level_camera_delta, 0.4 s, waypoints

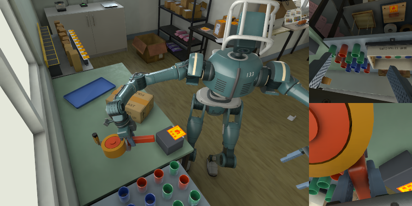R -91 717 530, 31 95 -10, 1 11 99, 22. L 514 626 332, -63 78 -1, 3 1 -100, 92. Base. Camera 880, 1 66 75, 100 -1 0

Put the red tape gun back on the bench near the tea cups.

R385582519512506517478 L501490499 B500500500
